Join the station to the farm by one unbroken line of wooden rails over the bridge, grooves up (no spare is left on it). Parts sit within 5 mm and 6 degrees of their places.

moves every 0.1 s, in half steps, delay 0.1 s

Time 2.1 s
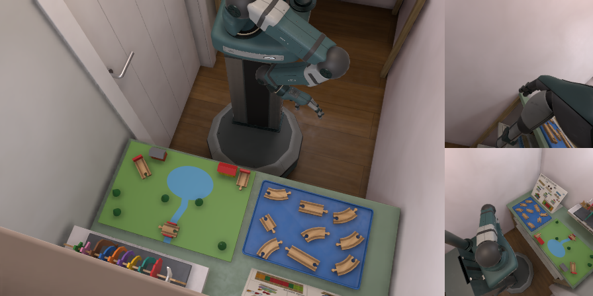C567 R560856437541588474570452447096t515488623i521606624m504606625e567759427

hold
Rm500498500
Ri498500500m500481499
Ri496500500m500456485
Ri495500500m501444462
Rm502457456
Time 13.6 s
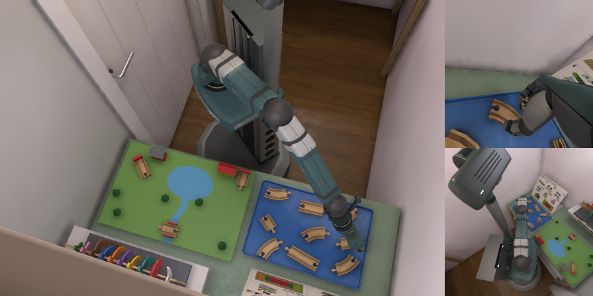C567 R589869309514599508542502409032t516515624i515579625m506544574e522769390

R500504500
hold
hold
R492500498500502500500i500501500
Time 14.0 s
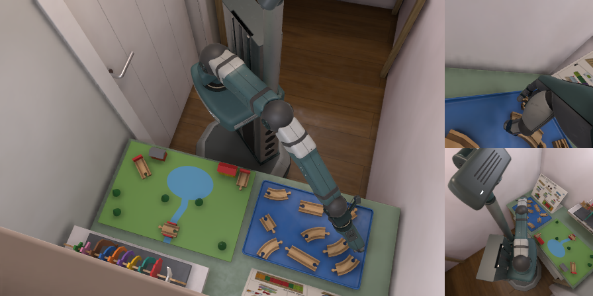C567 R589870309514599508542501409032t516515624i515579625m506544574e522771390

R485500496
R470500487501508498500
R457500482501512496500
R454498481501512496500
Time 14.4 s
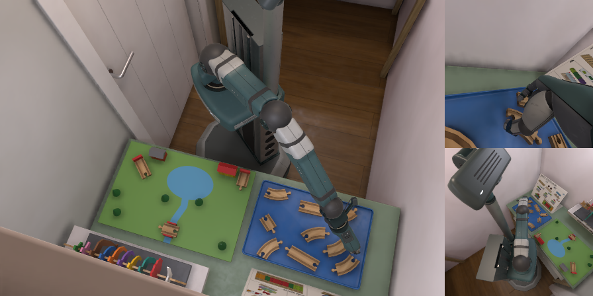C567 R586870308515599507539501408032t516514624i515580625m506544574e521770389

R461498485501508498500
R476500489
R489502495500502500500
hold
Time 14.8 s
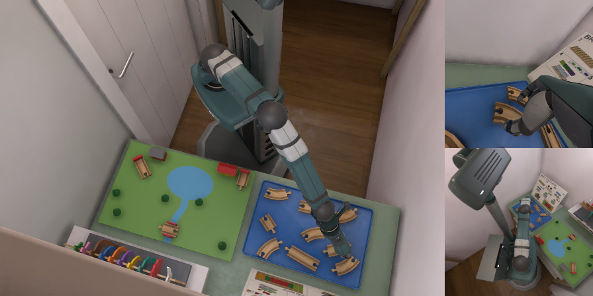C567 R578870304517598507533501406033t516514624i515580625m506544574e517767387

hold
hold
R500502500499496502500
R498506499498492506500
R498512499496488507500
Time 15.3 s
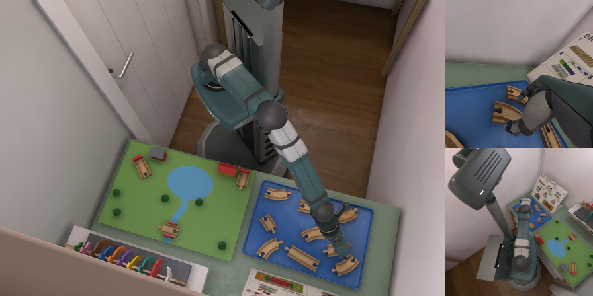C567 R578870304516598507533501406033t516514624i515580625m506544574e517768387

R498518499495486509500
R498520501498488508500
R498520499498492506500
R500520500
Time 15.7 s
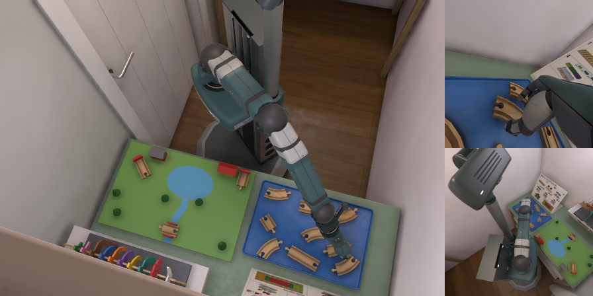C567 R577873304510599505541501409033t516514624i515580625m506544574e517771387

R500520500
R500514500
R500510500
hold
